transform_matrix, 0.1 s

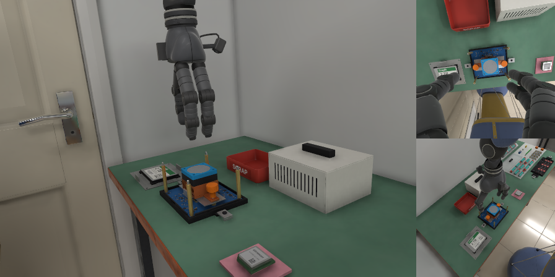R 543 95 165, 0 1 -100, -8 -100 -1, 102, tips 0 -67 176, 15 57 178, -15 58 178. Camera 363 -451 277, 35 90 -25, 92 -38 -8
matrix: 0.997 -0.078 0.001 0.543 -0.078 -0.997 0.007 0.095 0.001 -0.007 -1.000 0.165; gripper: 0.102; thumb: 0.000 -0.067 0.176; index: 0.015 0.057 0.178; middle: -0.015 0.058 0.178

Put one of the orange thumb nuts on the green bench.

matrix: 0.891 -0.454 -0.006 0.544 -0.454 -0.891 0.004 0.102 -0.007 -0.001 -1.000 0.169; gripper: 0.084; thumb: 0.000 -0.058 0.176; index: 0.015 0.045 0.178; middle: -0.015 0.046 0.178
